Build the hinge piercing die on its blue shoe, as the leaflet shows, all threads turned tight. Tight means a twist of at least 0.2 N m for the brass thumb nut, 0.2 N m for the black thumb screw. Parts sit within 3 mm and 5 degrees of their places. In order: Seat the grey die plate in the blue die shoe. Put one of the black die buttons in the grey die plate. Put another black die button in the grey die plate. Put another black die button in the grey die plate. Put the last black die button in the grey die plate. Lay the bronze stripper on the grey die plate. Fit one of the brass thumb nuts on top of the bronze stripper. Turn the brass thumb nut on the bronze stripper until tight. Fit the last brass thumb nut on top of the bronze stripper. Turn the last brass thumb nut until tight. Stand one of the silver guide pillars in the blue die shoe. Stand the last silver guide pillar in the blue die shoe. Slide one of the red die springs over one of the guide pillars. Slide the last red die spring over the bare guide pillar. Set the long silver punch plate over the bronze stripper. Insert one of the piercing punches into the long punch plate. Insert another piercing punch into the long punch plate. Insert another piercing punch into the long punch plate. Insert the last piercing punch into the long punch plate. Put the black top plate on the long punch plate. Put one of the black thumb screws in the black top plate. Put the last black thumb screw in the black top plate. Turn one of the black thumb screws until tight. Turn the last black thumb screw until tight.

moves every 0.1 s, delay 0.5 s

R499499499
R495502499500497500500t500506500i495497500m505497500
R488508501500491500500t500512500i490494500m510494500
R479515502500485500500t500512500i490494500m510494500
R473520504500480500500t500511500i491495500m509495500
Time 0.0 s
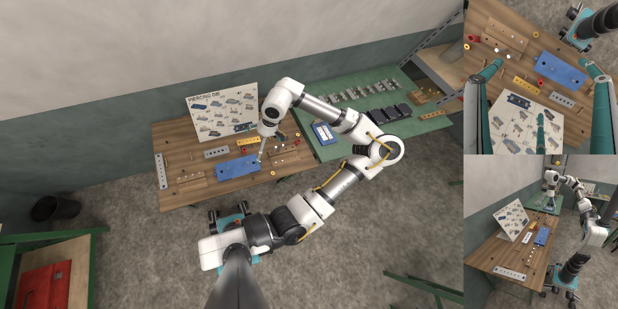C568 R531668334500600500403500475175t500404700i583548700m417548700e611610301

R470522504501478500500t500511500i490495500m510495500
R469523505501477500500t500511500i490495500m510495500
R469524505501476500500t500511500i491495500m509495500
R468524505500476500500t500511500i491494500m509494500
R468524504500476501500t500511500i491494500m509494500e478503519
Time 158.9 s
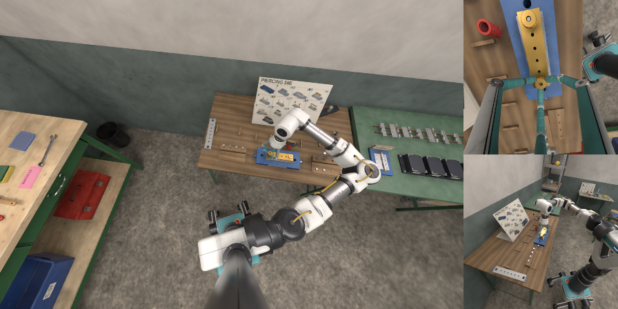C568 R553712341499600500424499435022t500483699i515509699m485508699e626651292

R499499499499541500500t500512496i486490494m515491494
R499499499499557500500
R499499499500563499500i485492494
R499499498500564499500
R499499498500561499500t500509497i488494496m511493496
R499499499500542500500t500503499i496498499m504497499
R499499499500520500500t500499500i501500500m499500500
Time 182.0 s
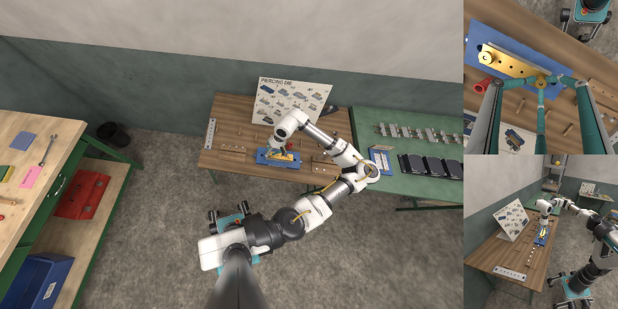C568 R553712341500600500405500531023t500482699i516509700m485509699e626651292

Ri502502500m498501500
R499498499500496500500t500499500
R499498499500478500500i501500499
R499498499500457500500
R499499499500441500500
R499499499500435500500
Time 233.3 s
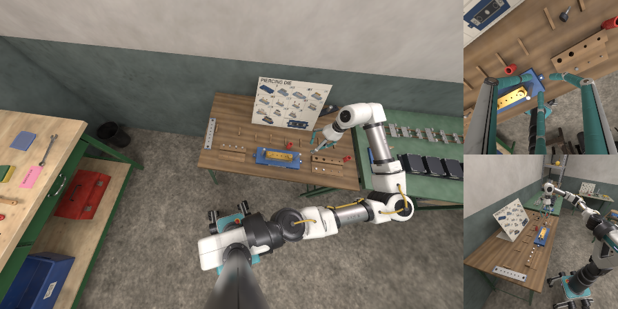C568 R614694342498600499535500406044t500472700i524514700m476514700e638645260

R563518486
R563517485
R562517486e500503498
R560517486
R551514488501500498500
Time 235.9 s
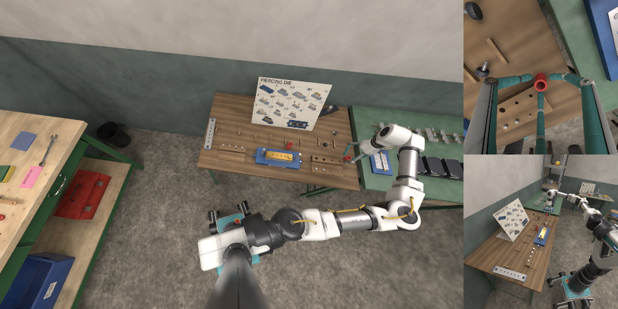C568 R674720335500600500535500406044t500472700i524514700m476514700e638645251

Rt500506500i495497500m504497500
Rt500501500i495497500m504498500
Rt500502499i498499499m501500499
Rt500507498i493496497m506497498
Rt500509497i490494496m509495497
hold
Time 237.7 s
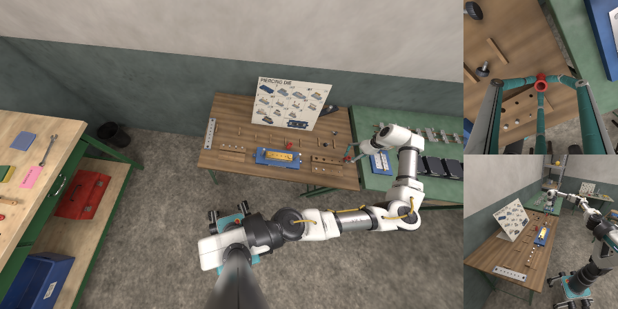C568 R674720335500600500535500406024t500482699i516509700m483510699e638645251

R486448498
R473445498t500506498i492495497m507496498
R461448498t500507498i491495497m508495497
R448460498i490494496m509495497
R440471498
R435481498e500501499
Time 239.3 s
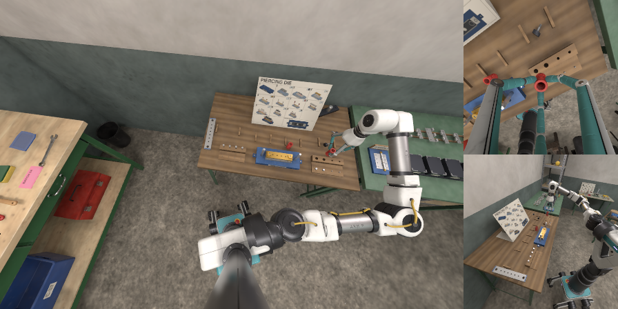C568 R627691335501600500535500406024t500483699i516509700m483510699e638645251

R465505498
R481506498
hold
hold
hold
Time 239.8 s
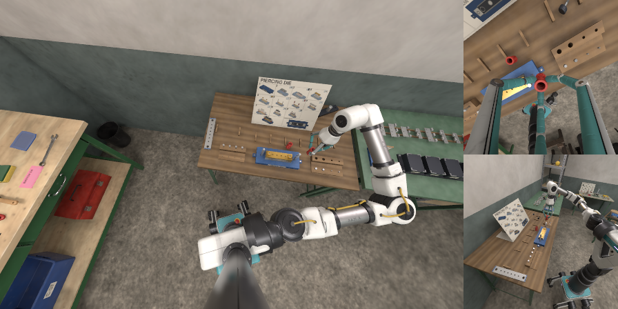C568 R599688335501600500535500406024t500483699i516509700m483510699e637645262

hold
R500501499
R500503499
R500504499
R500504499
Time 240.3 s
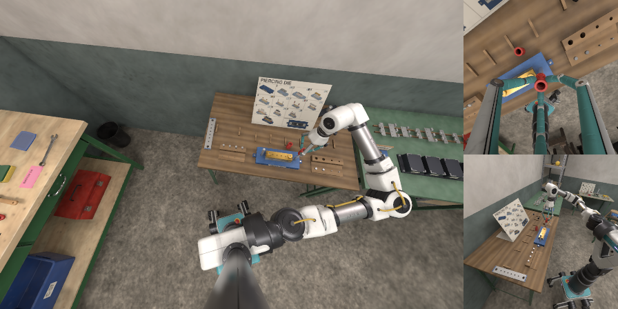C568 R593690335500600500535500406024t500483699i516509700m483510699e637645263

R499504499500500499500
R499504499
hold
hold
hold
hold
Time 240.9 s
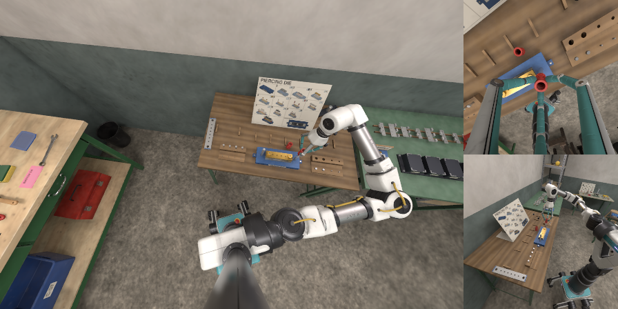C568 R593692335500600500535500406024t500483699i516509700m483510699e637645263

R499509499m508494497
R499519499e501502494
R499531498e502503490
R499537498
R499539498
R500538499
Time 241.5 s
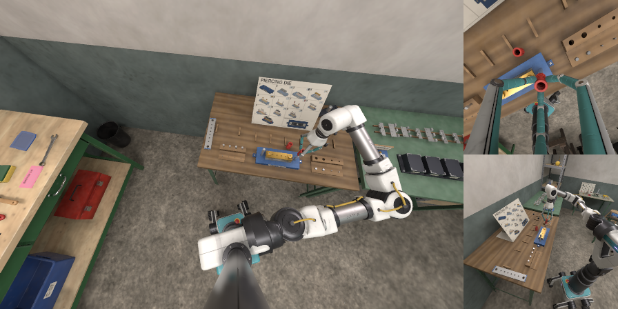C568 R593694335501600500535500406024t500483699i516509700m483509699e637645262

R500529499
R499520499t500505499i493496498m507496498
Rt500502499i498499499m502499499
Rt500499500i501500500m499500500
Rt500499500i501501500m499501500
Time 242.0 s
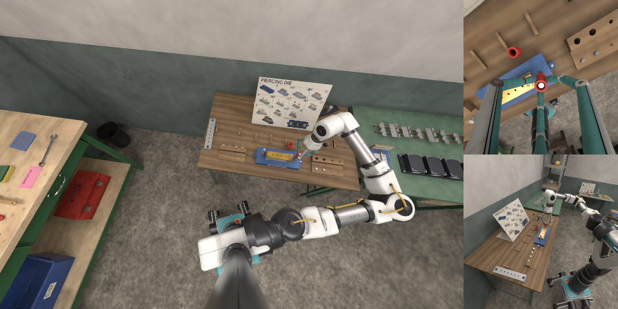C568 R593706335501600500535499406024t500483699i515509700m483509699e638645259

Rt500498500i501501500m498501500
Rt500498500i502501500m498501500
Rt500494500i505503500m495503500
Rt500494500i505503500m496502500
Rm498502500
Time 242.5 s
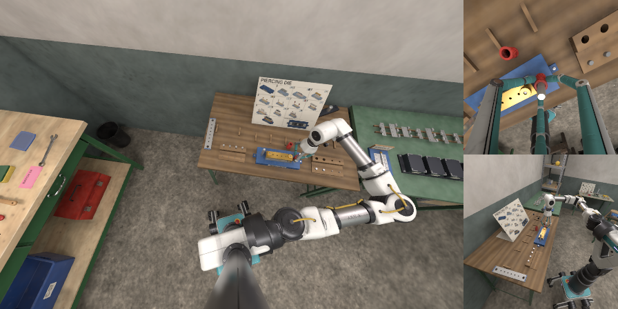C568 R593714335501600500535499406028t500481699i517510700m481510699e638645258

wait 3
R499490499
R499479499
R499462500
R498451503500499500500t500498500i502501500m498501500
R496452511500496500500
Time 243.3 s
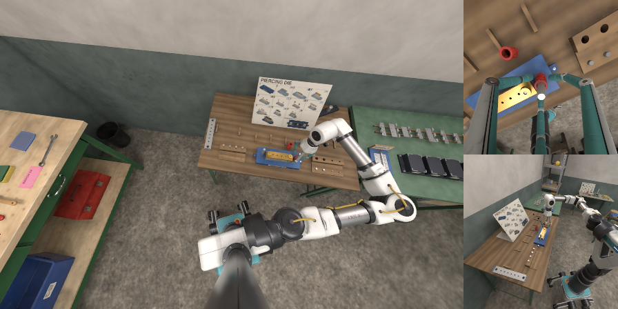C568 R593713335501600500535499406039t500474699i522513700m477513699e638645258

R495462520500492500500t500498500
R493478530500487500500
R492493537499483500500
R491506540500480500500
R491517540500479500500
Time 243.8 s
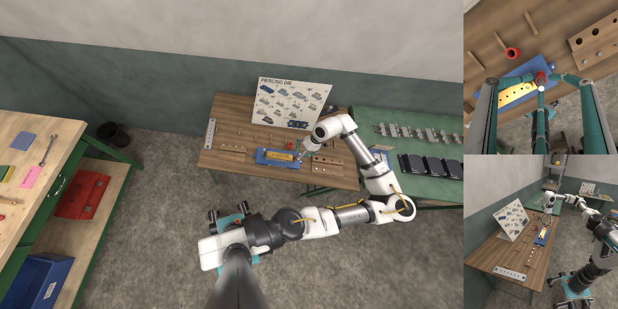C568 R593700336501600500536500407043t500472699i524514700m476514699e637645261

R492529534501483501500
R494537526501489500500
R496538516
R498531507501498500500
R498519502
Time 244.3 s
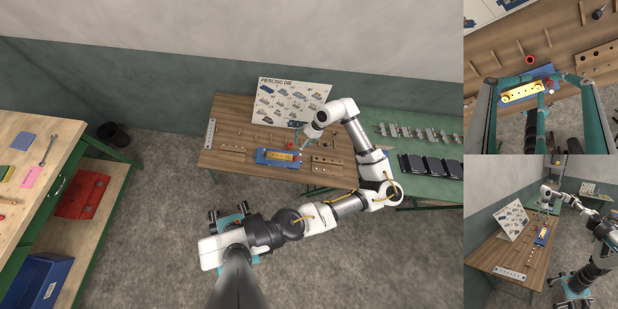C568 R591696349500600499555499416044t500472699i524514700m476514699e633647277

hold
hold
R499499499
hold
hold
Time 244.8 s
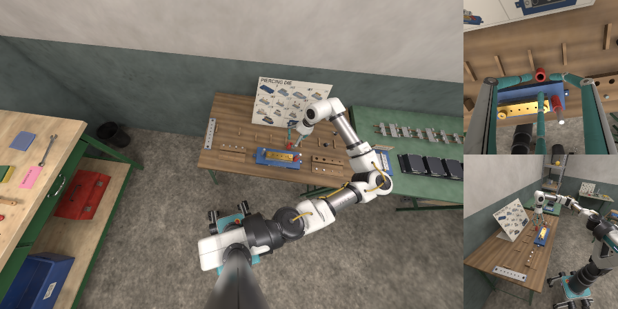C568 R589710358500600500565500424044t500472699i524514700m476514699e632649281

hold
R499504498
R499509498
R499514498
R499515499
R499515499
R500514499
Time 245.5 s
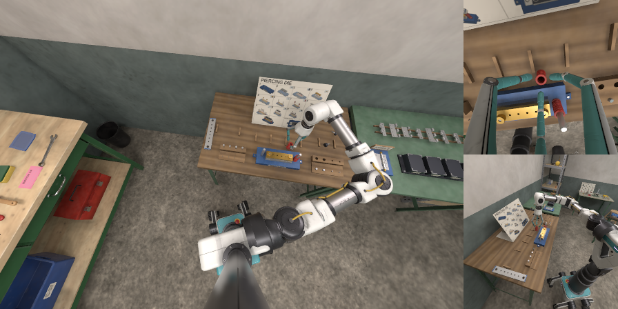C568 R589712359500600500565500424044t500472699i524514700m476514699e632649281

R500509499
hold
R499500499
Rt500503500i497498500m502499500
Rt500505500i495497500m504498500
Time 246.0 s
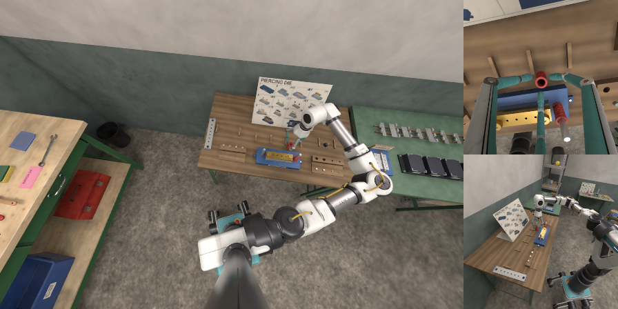C568 R589718358500600500565500424044t500472699i524514700m476514699e632650280

Rt500505500
Rt500505500i495497500m504497500
Rt500505500i495497500m504497500
Rt500505500i495497500m504498500
Rt500505500i495497499m504498500
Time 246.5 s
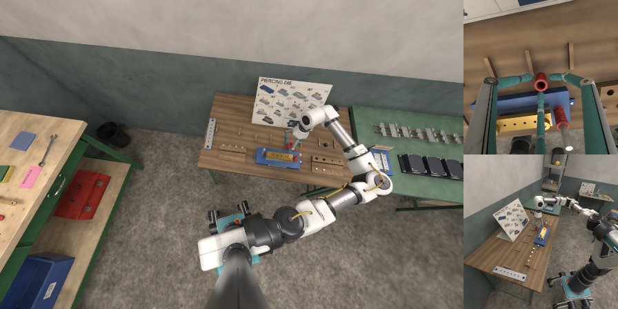C568 R589720358500600500565500424039t500474699i522513700m477513699e632650280

Rt500501500i499499499m504498500
Rt500502499i496498498m502499499
Rt500506498i491494497m507496498
Rt500506498i492495498m505497498
Rm506497498
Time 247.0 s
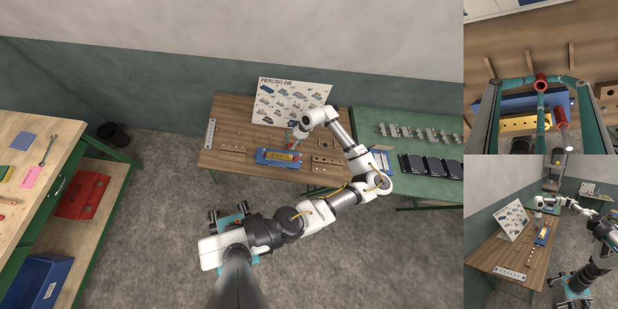C568 R589720358500600500565500424026t500481700i516510700m482510699e632650280

hold
hold
R499489498
R497479498
R490466496500497500500
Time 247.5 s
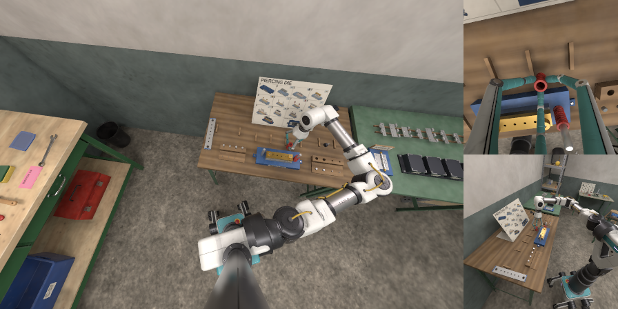C568 R589720358500600500565500424024t500482699i515509700m483510699e632650280

R481459492500493499500
R469458488500487499500i492495497m506496498e496496512
R459462485500482500500t500506499i491495497m507495498e493496516
R452466483500479500500t500507498i490494496m508495497e491496519
R450469482499478500500i490494497
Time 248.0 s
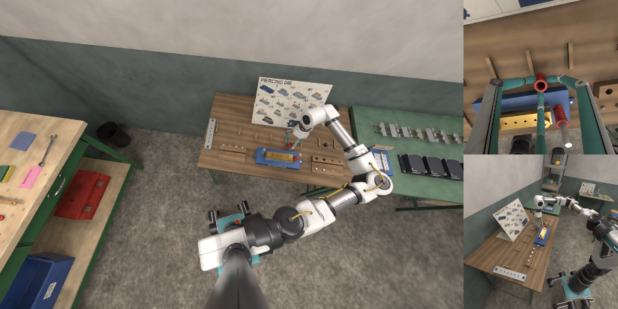C568 R588715358500600500565500424024t500482699i516509700m484510699e632650280

R448470481499478500500i491494497
R448470480499478500500
R448470480500478500500
R448470481500478500500
R451474482500478501500
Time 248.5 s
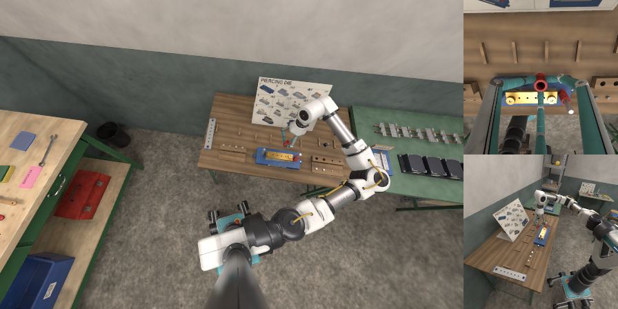C568 R574701354500600501580500440024t500482699i515509700m483509699e629648288

R456481484499480501500
R468495488499486500500
R481507492499492500500
R491511495
R497507497
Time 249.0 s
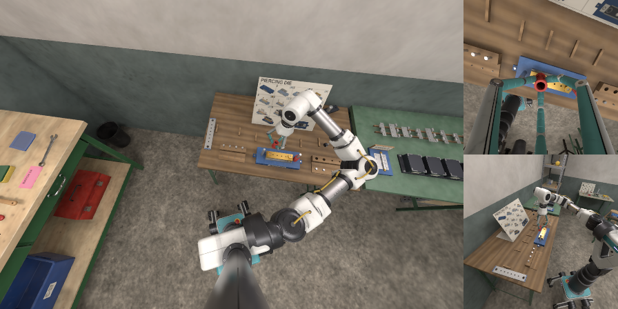C568 R553689347500600500595500468024t500482699i515509700m484510699e620647301

hold
hold
hold
R500501499501500500500
R500503499
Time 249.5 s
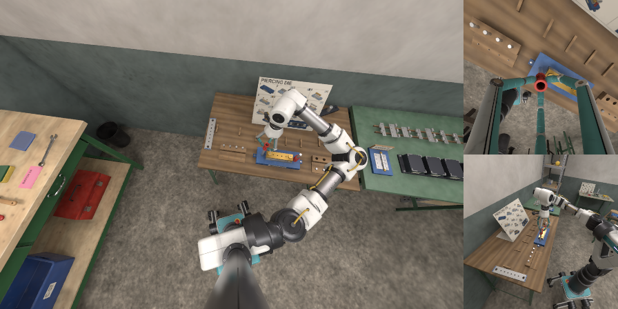C568 R543689343500600499599500484024t500482699i515509700m484510699e617648306

R500504499501500499500
R499503499
R499504499
R499504499e505500495
Re505499495
hold
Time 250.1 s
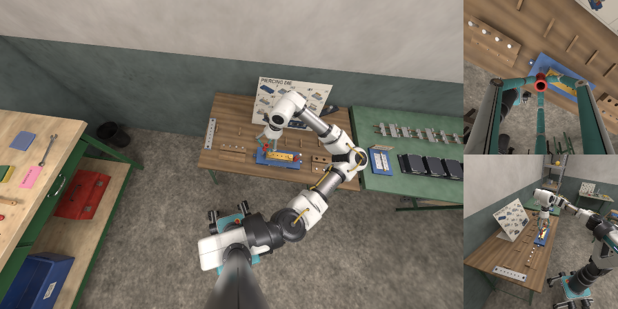C568 R543691343500600500599500484024t500482699i515509700m484510699e617648306

R499499498
hold
hold
hold
R499509499
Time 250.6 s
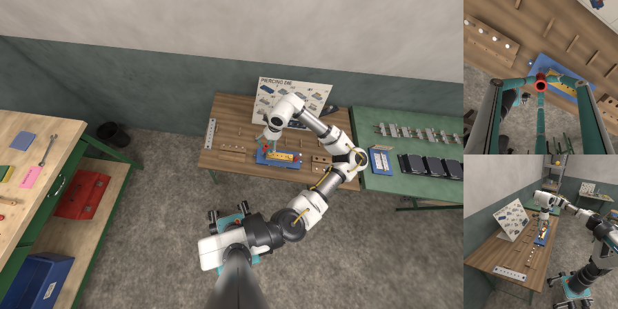C568 R543692343501600500599499484024t500482699i515509700m484510699e618648305

R499519499
R499531499
R499537498
R499540498501500500500
R499539499
R499530499
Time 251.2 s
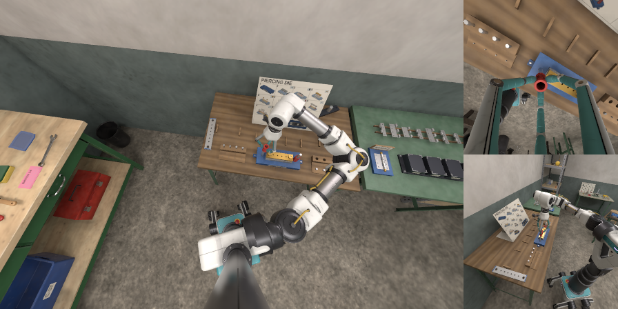C568 R543695343501600500599499484024t500482699i515509700m484510699e618648305

R499519498t500505499i493496498m507496498
R499509499t500502499i498499499m502499499
Rt500499500i501500500m499500500
R499499499t500499500i501501500m499501500
Rt500498500i502501500m498501500
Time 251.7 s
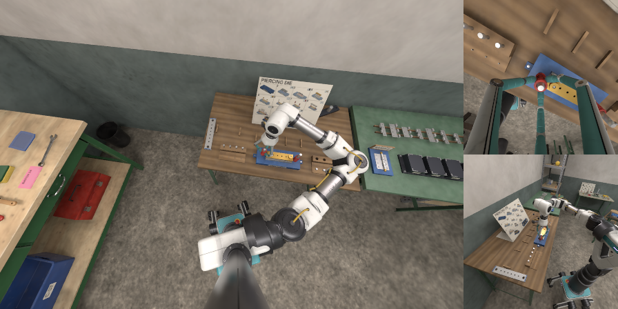C568 R543711343501600501599499484024t500482699i515509700m484510699e620653302

Rt500497500i502501500m498501500
Rt500494500i506503500m495503500
Rm496502500
Rt500496500
hold
hold
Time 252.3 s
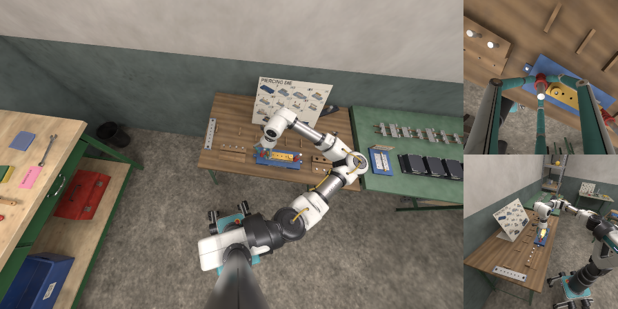C568 R543713343501600501599499484028t500480699i517511700m482511699e620654302

hold
R498488499
R496479500500501500500t500497500i502501499m497501500
R491474503500505500500t500492500i507504499m492504500
R487477505500510500500t500487500i512507500m488507500
R483484507500517500500t500488500i511506500m490506500e487495515
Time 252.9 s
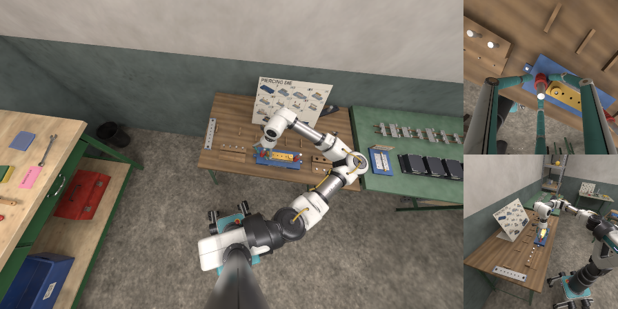C568 R543713343501600501599500484040t500474699i523513700m477513699e620654302

R481490507500521500500m494504500
R479495508500524500500
R477499509500524500500
R476501510500525500500
R476502510500524500500
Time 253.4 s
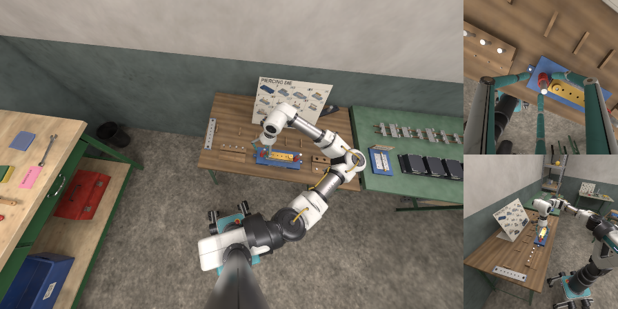C568 R539705345501600501596500471067t500460699i535520699m465520699e617652306

R476502511501525500500
R476502511501525500500
R475502511501525501500
R475501510500524501500
R475501510500524500500
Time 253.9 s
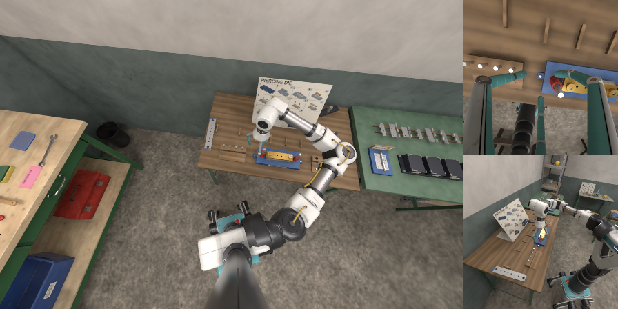C568 R530705349501600500582500443070t500458699i536521699m464521699e609652314

R475502510500524500500
R475502510501525500500
R476502510501525500500
R476502510501525500500
R475502511500524500500e482499511
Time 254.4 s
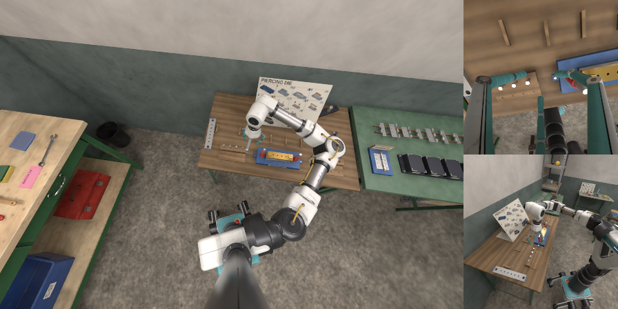C568 R520707355500600500554500416070t500458699i536521699m464521699e600654322

R475502511500524501500
R475501511500524501500
R476501510501525500500
R476501510501525500500
R476502510501525500500
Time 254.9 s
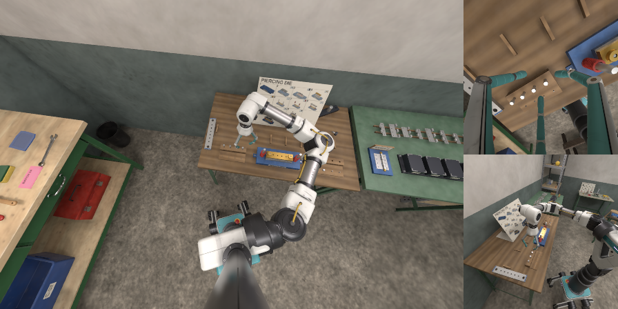C568 R511708359500600500524500403070t500458699i536521699m464521699e591654328

R476502510500525500500
R475502510500524500500
R475502511500524500500
R475502511501524501500
R476502511501525501500
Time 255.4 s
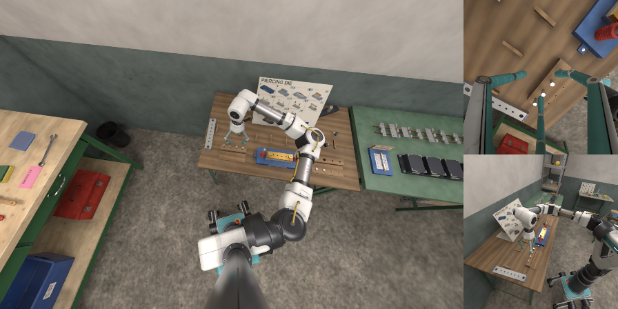C568 R500709365500600500484500401070t500458699i536521699m464521699e582654332

R476502510500525500500
R476501510500525500500
R475501510500524500500
R475501510501524500500
R475502510501524500500
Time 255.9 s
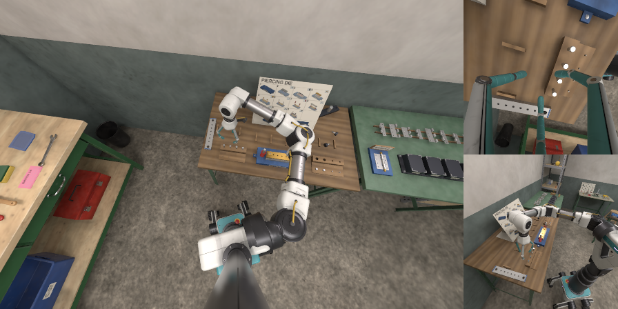C568 R490711370500600500451500413070t500458699i536521699m464521699e572655336

R476502510501525501500
R476502511500525501500
R476502511500525501500
R475502511500525500500
R475502510500524500500
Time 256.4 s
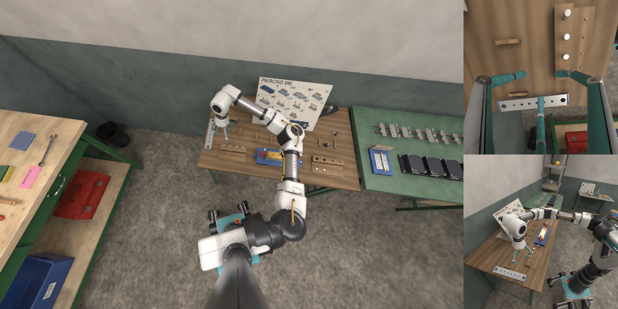C568 R481711374500600500426500433070t500458699i536521699m464521699e561655338

R475502510500524500500
R476502510500524500500
R476502510501525500500
R477502510501525500500
R479505509501524500500
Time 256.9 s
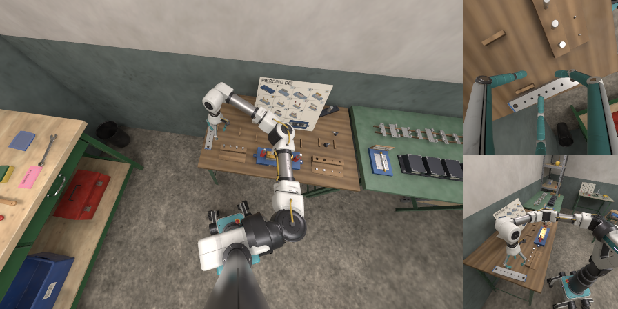C568 R471713379499600499407499464070t500458699i536521699m464521699e551655340

R481508507500522501500
R486515505500515501500
R490519503
R495516501
hold
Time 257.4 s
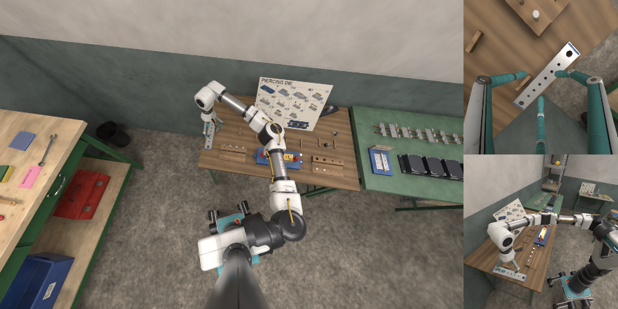C568 R462714384499600500400499499070t500458699i536521699m464521699e539655340

hold
hold
hold
hold
hold
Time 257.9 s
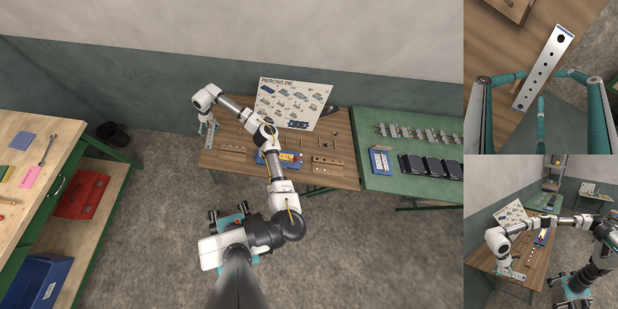C568 R458721386498600500401498512070t500458699i536521699m464521699e535657339

R500499499
hold
hold
R500506498
R500512498500500499500
R500517498
R499516499
R499511499
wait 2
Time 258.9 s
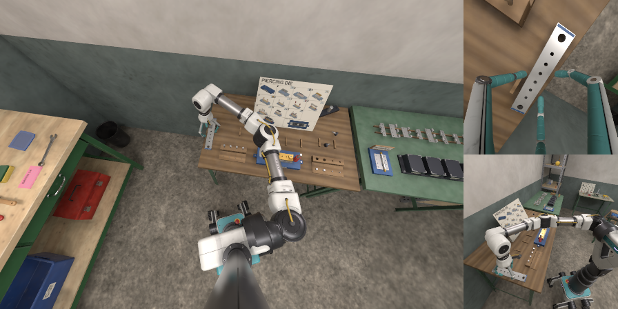C568 R458722386498600500401498512070t500458699i536521699m464521699e536658340

Rt500503500i498499500m502499500
Rt500505500i496498500m504498500
hold
Rt500505500i496498500m504497500
Rt500505500i496497500m504497500
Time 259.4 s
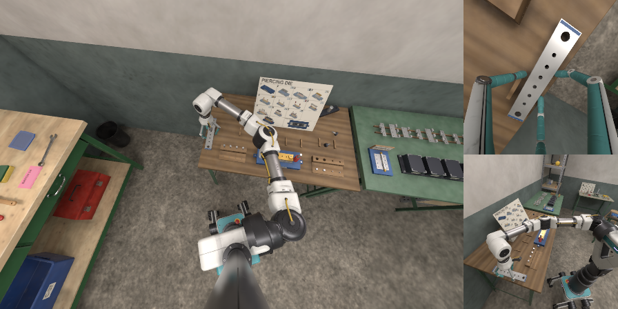C568 R458727386499600500401499512070t500458699i536521699m464521699e535661339

Rt500505500i496497500m500499500
Rt500499500i496497500m499500500
Rt500499500i496497500
Ri496496500
Ri496496500
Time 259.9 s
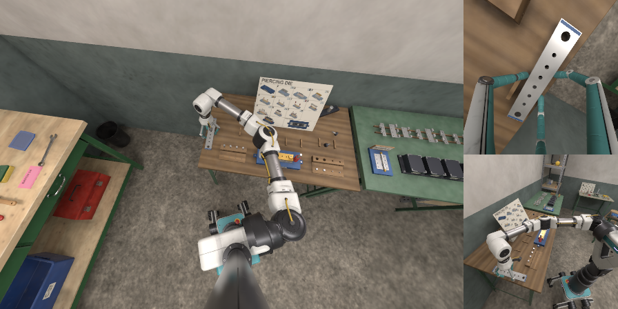C568 R458727386499600500401499512059t500465700i531519699m469519700e535661339

Ri496496500
Ri496496500
Ri495495499
hold
Ri495495499
hold
Rt500505499i494494498m506496499
Rt500515496i483487494m518489495
Rt500524493i472480489m529483491
Rt500527493i472478489m526482491
Rt500530492i480476490m517480493
Rt500528493i482479491m516482493
Rm515482493
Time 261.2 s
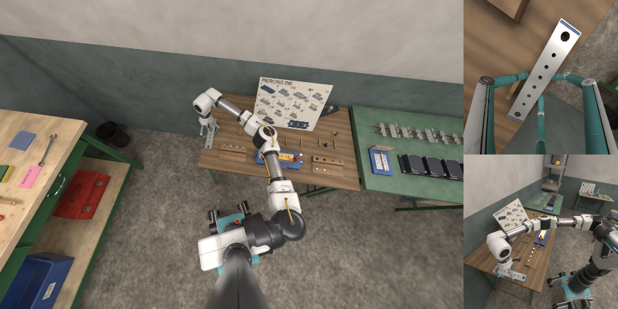C568 R459727386499600500401499512055t500464699i525518700m470518699e536661339

Ri484479491
Rt500527493i487478492m511481494
hold
hold
R500490499i488477492m510480494
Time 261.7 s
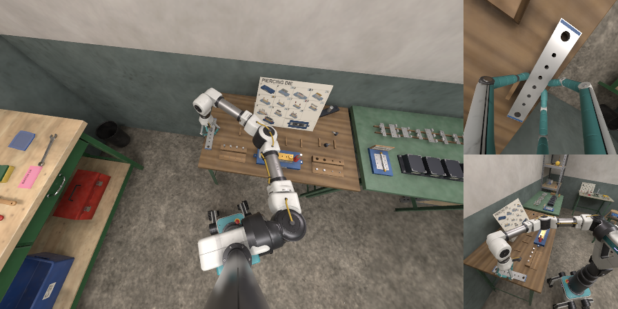C568 R459728386499600500401499512036t500466698i508517696m489517696e536661339

R501480499
R502463498
R505446495i490478493m510481494
R513436491501497500500
R522439487500494500500t500529492i492477493m509481494
R532450484500488499500
R539462480500482499500
R546473477500478499500i493476493m509481494e551490497
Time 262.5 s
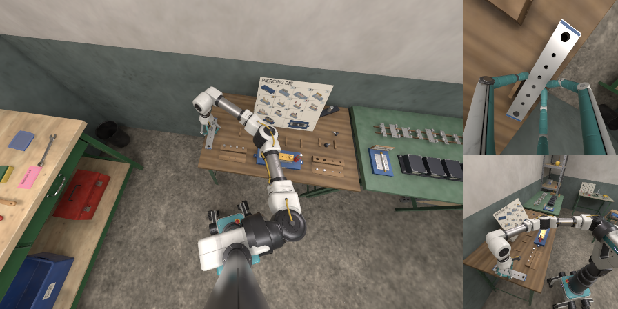C568 R460720385499600500401499512034t500465699i506515696m489515696e537657339

R552479475500477499500e556489495
R557483473500476499500i493476493m508480494e562485491
R559486472500476499500e563484487
R559487471500476499500e563488483
R559487471499476499500i494476493m506481495e558494481
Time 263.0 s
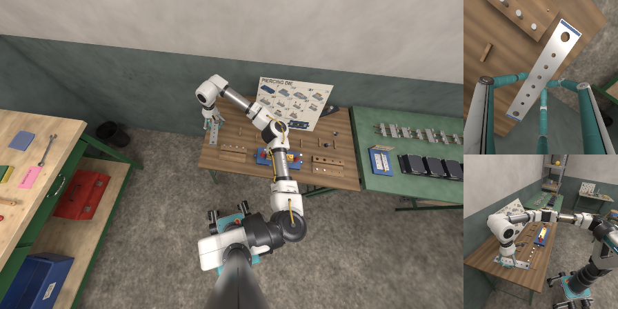C568 R471702380499600500400499497034t500464699i507515696m489515696e551649339

R559487471499476498500e557498478
R559487471499476498500e556500475
R559487471500477499500e556500471
R559486471500477499500e554500468
R560487472500477499500t500531492i495476494m505481495e554501464
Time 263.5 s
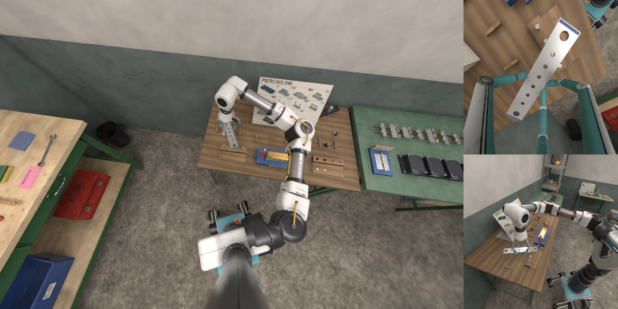C568 R496697368499600501408499460034t500463699i507514696m489514696e577644334

R559487472500476498500e551501462
R559487472500476498500e548502460
R559486471500476498500e547501456
R559486471500476499500e545500452
R559487471500476499500i496476494m504481496
